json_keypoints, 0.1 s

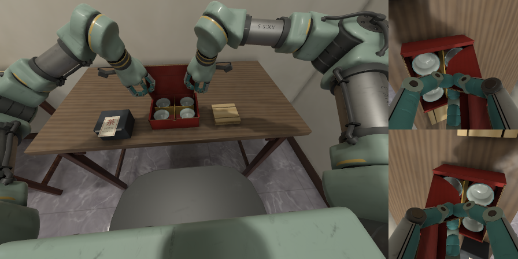R 553 -51 170, 38 14 -92, -84 47 -27, 0, tips 0 -6 145, 6 4 142, -10 5 147. L 554 142 170, 38 -15 -91, 84 47 27, 0, tips 0 7 145, 6 -4 141, -10 -5 147. Base. Camera 100 -6 491, 60 -5 -80, -9 -100 0
{"right": {"points": [508.1, -68.9, 280.0, 561.7, -56.2, 172.9, 544.8, -46.7, 167.4], "thumb": [0.0, -5.9, 145.1], "index": [5.8, 3.9, 141.7], "middle": [-10.2, 5.0, 146.6]}, "left": {"points": [508.5, 159.7, 279.5, 562.3, 146.4, 172.5, 545.2, 136.9, 167.0], "thumb": [0.0, 6.9, 144.9], "index": [5.8, -3.7, 141.1], "middle": [-9.6, -4.6, 147.0]}, "base": [0.0, 0.0, 0.000]}

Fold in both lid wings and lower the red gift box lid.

{"right": {"points": [476.7, -89.1, 241.6, 540.3, -55.4, 145.1, 523.4, -46.6, 139.1], "thumb": [-1.0, 5.1, 139.0], "index": [-1.2, -0.9, 136.9], "middle": [7.9, -4.4, 135.1]}, "left": {"points": [477.7, 181.0, 240.9, 541.1, 146.2, 144.6, 524.2, 137.5, 138.7], "thumb": [0.0, -2.9, 139.7], "index": [0.2, -0.7, 137.4], "middle": [9.6, 5.3, 134.5]}, "base": [-0.1, 0.0, 0.000]}
